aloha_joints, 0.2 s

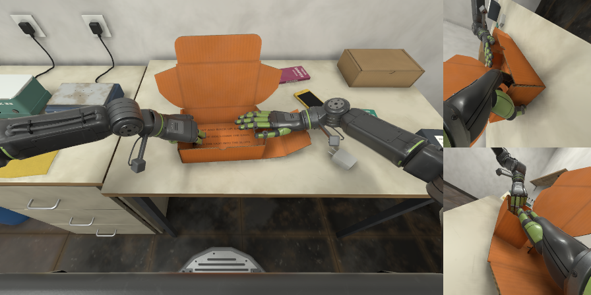R joints 55 47 -71 78 140 -59 -83, 470 -129 8, -8 51 -85, 11 86 50, 29, tips 55 104 74, 27 143 97, 4 154 102, -18 144 97, -39 123 86. L joints 73 52 -91 115 66 -39 -27, 460 103 27, 43 3 -90, -5 100 1, 36, tips 15 -21 124, 24 -72 125, 6 -72 125, -10 -39 67, -21 -39 59. Torso joints 409. Base. Head 0 55. Camera 92 -2 517, 57 0 -82, 0 -100 0
[1.280, 0.906, -1.584, 2.012, 1.159, -0.680, -0.475, 0.37, 0.015, -0.021, 0.124, 0.024, -0.072, 0.125, 0.006, -0.072, 0.125, -0.010, -0.039, 0.067, -0.021, -0.039, 0.059, 0.957, 0.825, -1.242, 1.361, 2.442, -1.022, -1.454, 0.31, 0.055, 0.104, 0.074, 0.027, 0.143, 0.097, 0.004, 0.154, 0.102, -0.018, 0.144, 0.097, -0.039, 0.123, 0.086, 0.409, 0.000, 0.000, 0.000, 0.001, 0.960]

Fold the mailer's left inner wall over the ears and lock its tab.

[1.285, 0.942, -1.562, 2.012, 1.244, -0.627, -0.525, 0.35, 0.016, -0.024, 0.123, 0.024, -0.073, 0.125, 0.006, -0.073, 0.125, -0.009, -0.038, 0.068, -0.021, -0.039, 0.059, 0.953, 0.816, -1.251, 1.341, 2.441, -1.033, -1.447, 0.30, 0.050, 0.105, 0.075, 0.027, 0.143, 0.097, 0.004, 0.153, 0.102, -0.018, 0.144, 0.098, -0.040, 0.120, 0.088, 0.409, 0.000, 0.000, 0.000, -0.001, 0.958]
